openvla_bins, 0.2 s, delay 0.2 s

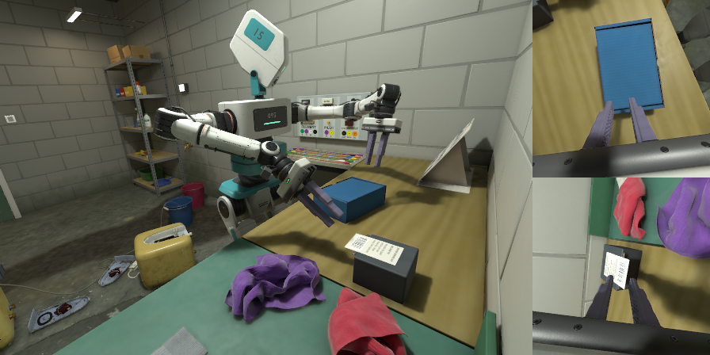R 176 105 626, 65 68 -34, -38 68 63, 30. L 411 -58 920, -15 97 18, -57 -23 79, 30. Base. Camera 437, -6 -94 -32

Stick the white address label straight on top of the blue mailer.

135 138 128 123 129 123 60 128 128 128 128 128 128 59 128 128 128
